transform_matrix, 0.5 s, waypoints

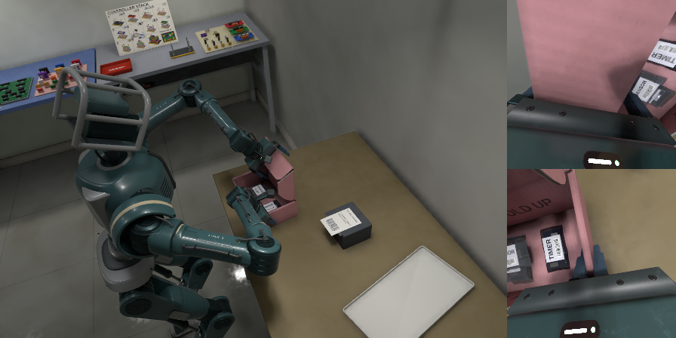R 438 -113 34, 51 2 -86, 2 -100 0, 9. L 538 36 142, 58 3 -81, -81 -1 -58, 110. Base. Camera 135 -969 1113, 22 71 -67, 91 -40 -12
right matrix: 0.861 0.024 0.508 0.438 0.019 -1.000 0.016 -0.113 0.508 -0.004 -0.861 0.034; gripper: 0.009
left matrix: 0.031 -0.813 0.581 0.538 -0.999 -0.014 0.034 0.036 -0.020 -0.582 -0.813 0.142; gripper: 0.110
base: 0.000 0.000 0.000

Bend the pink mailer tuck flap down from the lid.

right matrix: 0.864 0.027 0.503 0.438 0.019 -1.000 0.020 -0.114 0.504 -0.007 -0.864 0.027; gripper: 0.000
left matrix: 0.029 -0.880 0.473 0.476 -0.999 -0.015 0.034 0.035 -0.022 -0.474 -0.880 0.127
